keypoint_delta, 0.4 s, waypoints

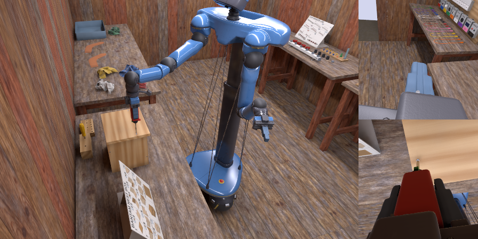R -241 881 1238, -1 100 -1, -35 0 94, 46. L 446 856 1005, -2 26 -96, -100 0 2, 0. Base. Camera 1300, 1 60 80, 100 -2 0

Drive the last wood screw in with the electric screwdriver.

R498523498497501513505499495 L500501500495501500504501500 B500500500
